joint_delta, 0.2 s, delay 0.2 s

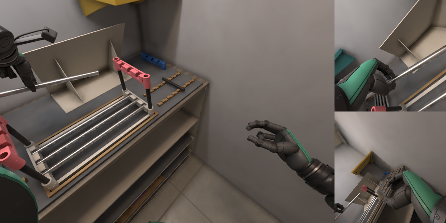R joints 6 77 -41 118 -140 -27 -74, 411 -148 144, 8 100 0, 100 -8 0, 27, tips 15 26 124, 24 68 126, 6 68 126, -10 40 66, -21 40 59. L joints -12 67 36 123 35 -106 56, 371 528 224, -6 15 -99, -57 -82 -9, 11, tips 15 -33 124, 24 -59 126, 6 -59 125, -10 -43 56, -22 -42 51. Torso joints 306. Base. Head 14 43. Camera 108 21 502, 66 18 -73, 25 -97 -2

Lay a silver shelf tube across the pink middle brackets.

R499502501502502499499500t500500500i500500500m501500500r500500500l499500499 L630753310494755547787489t501485496i498509497m499507497r500500500l501501501 B500500500
